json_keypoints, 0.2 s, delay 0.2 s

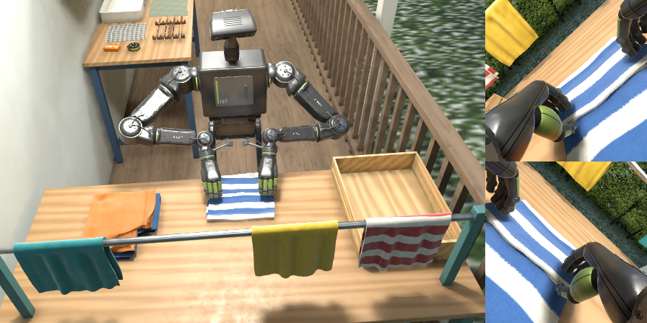R 410 -93 831, 20 5 -98, 96 17 20, 25, tips 15 27 124, 21 67 125, 4 67 125, -13 67 122, -28 70 109. L 414 95 833, 20 -5 -98, -96 17 -20, 25, tips 15 -27 124, 21 -67 125, 4 -67 125, -12 -68 122, -28 -69 110. Base. Camera 1686 -25 2119, -75 2 -66, 6 100 -3
{"right": {"points": [386.6, -99.0, 948.7, 388.3, -96.9, 826.6, 431.8, -89.2, 835.7], "thumb": [14.8, 26.9, 124.3], "index": [20.7, 66.6, 125.2], "middle": [4.2, 67.3, 125.3], "ring": [-12.9, 66.9, 121.7], "little": [-27.7, 69.6, 108.9]}, "left": {"points": [390.3, 101.5, 950.8, 392.2, 98.9, 828.8, 435.7, 91.2, 837.9], "thumb": [15.1, -26.9, 124.3], "index": [21.2, -67.0, 125.2], "middle": [3.8, -67.0, 125.2], "ring": [-12.3, -67.5, 121.9], "little": [-28.2, -69.1, 109.7]}, "base": [0.0, 0.0, 0.000]}

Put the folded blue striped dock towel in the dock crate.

{"right": {"points": [386.6, -99.0, 948.7, 388.2, -96.9, 826.6, 432.0, -89.1, 835.7], "thumb": [14.8, 27.0, 124.3], "index": [20.8, 67.2, 125.3], "middle": [4.3, 67.1, 125.2], "ring": [-12.8, 66.9, 121.7], "little": [-27.7, 69.7, 108.9]}, "left": {"points": [390.4, 101.5, 950.8, 392.1, 99.0, 828.7, 435.9, 91.2, 837.9], "thumb": [15.1, -27.0, 124.3], "index": [21.2, -66.9, 125.3], "middle": [3.4, -67.6, 125.1], "ring": [-12.2, -67.6, 121.8], "little": [-28.1, -69.2, 109.7]}, "base": [-9.0, 0.1, 0.000]}
